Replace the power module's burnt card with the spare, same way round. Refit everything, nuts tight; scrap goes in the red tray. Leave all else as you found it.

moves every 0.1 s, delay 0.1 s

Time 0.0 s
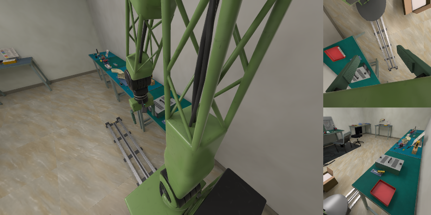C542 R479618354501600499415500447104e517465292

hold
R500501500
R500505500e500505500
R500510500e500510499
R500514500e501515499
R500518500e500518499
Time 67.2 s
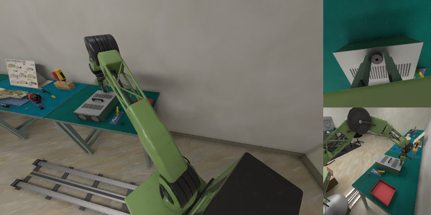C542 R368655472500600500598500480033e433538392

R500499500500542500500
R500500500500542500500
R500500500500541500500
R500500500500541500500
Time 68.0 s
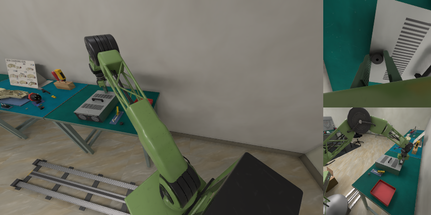C542 R368655472500600500520500402033e433538392

R500500500500541500500
R500500500500542500500
R500500500500542501500
R500500500500541501500
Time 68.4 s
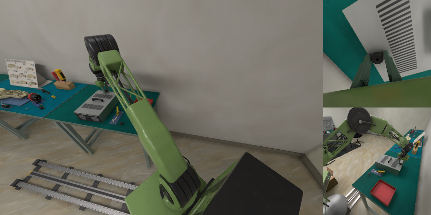C542 R368655472500600500452500412033e433538392

R500500500500541500500
R500500500500541500500
R500500500500542500500
R500499500500542500500
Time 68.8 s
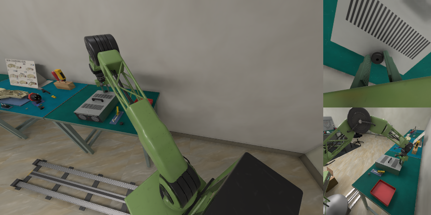C542 R369655472500600500410500456033e433537392

R500500500500541500500
R500500500500541500500
R500500500500541500500
R500500500500541500500
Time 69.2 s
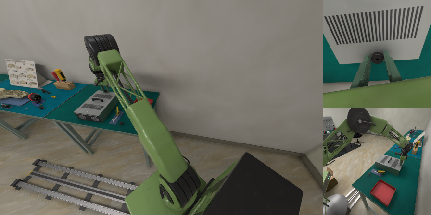C542 R369655472500600500401500516033e433538392

R500500500500542501500
R500500500500542501500
R500500500500541500500
R500500500500541500500
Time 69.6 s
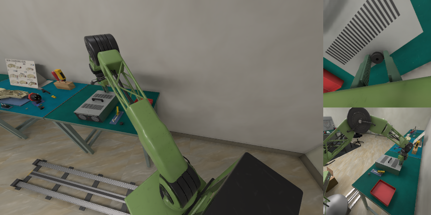C542 R369655472500600500424500565033e433537392

R500500500500542500500
R500500500500542500500
R500500500500541500500
R500500500500541501500
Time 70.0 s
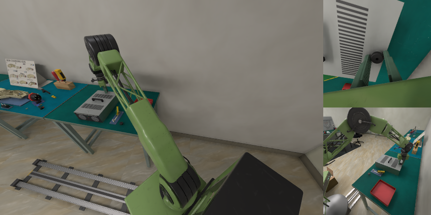C542 R368655472500600500484500599033e433538392

R500500500500541501500
R500500500500540500489
R500500500499528500500
hold
